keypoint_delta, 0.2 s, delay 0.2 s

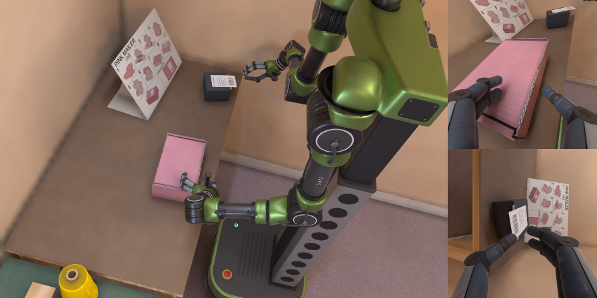R 290 1251 1402, -93 36 -11, -36 -93 -4, 17, tips 0 -18 146, 12 16 146, -12 16 146. L 77 1281 834, -29 48 83, 95 26 18, 65, tips 0 42 145, 12 -41 147, -12 -41 147. Base. Camera 1372, 11 79 61, 99 -14 0

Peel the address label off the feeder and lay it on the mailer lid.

R475561498483463502495469503t500500500i500499500m500500500 L500501501496499498504502500t500500500i500499500m500505501 B500500500
